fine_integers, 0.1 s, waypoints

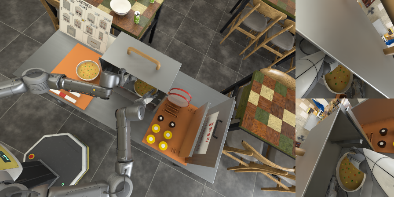R 817 -287 257, 63 72 -29, 51 -66 -55, 40, tips 30 105 101, 29 155 105, 5 167 109, -19 156 105. L 820 -282 256, 29 -91 -29, -73 -41 55, 40, tips 30 -104 101, 29 -155 104, 4 -166 110, -19 -156 105. Base. Camera 445 -420 1077, 36 8 -93, 60 -78 17
81697,-28739,25652,-20182,-2474,-11163,3996,3042,10458,10116,2875,15492,10474,468,16656,10922,-1904,15630,10548,81982,-28243,25567,18604,-6215,8606,3999,3040,-10429,10088,2910,-15532,10436,449,-16564,10970,-1887,-15594,10540,0,0,0

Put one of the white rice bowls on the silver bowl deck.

81868,-28927,25312,-19983,-2543,-11168,3862,3042,10466,10107,2874,15485,10439,370,16441,11197,-1727,14868,11341,82153,-27828,25277,18446,-6195,8572,3892,3004,-10437,10082,2911,-15535,10432,397,-16359,11298,-1736,-14933,11313,3,78,3
